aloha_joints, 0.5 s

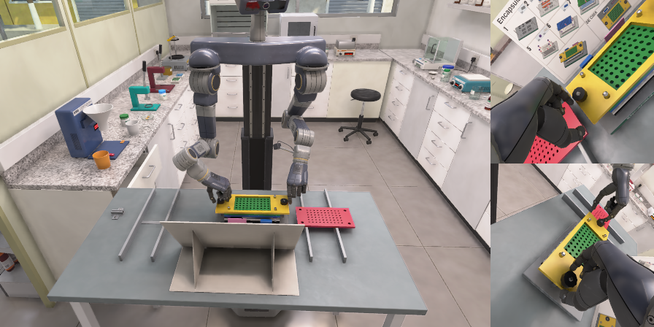R joints 24 6 -17 101 41 -114 -92, 336 -145 104, 0 0 -100, -16 99 0, 23, tips 15 21 124, 15 73 126, 7 44 74, -10 40 66, -22 39 59. L joints 16 -32 -17 127 4 -61 -21, 313 138 105, 1 0 -100, -96 27 -1, 26, tips 15 -20 124, 14 -79 126, 6 -44 75, -10 -40 66, -21 -39 59. Torso joints 743. Base. Camera 1283 -4 854, -85 -4 -52, -3 100 -2
[0.277, -0.558, -0.292, 2.221, 0.067, -1.063, -0.365, 0.28, 0.015, -0.020, 0.124, 0.014, -0.079, 0.126, 0.006, -0.044, 0.075, -0.010, -0.040, 0.066, -0.021, -0.039, 0.059, 0.424, 0.108, -0.293, 1.769, 0.717, -1.982, -1.611, 0.24, 0.015, 0.021, 0.124, 0.015, 0.073, 0.126, 0.007, 0.044, 0.074, -0.010, 0.040, 0.066, -0.022, 0.039, 0.059, 0.743, 0.000, 0.000, 0.000]

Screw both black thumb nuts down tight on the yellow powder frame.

[0.286, -0.434, -0.411, 2.153, -0.026, -1.112, -0.236, 0.25, 0.015, -0.020, 0.124, 0.015, -0.074, 0.126, 0.006, -0.044, 0.074, -0.010, -0.040, 0.067, -0.021, -0.039, 0.059, 0.424, 0.107, -0.293, 1.769, 0.716, -1.980, -1.609, 0.24, 0.015, 0.021, 0.124, 0.015, 0.073, 0.125, 0.007, 0.044, 0.074, -0.010, 0.040, 0.066, -0.021, 0.039, 0.059, 0.743, 0.000, 0.000, 0.000]
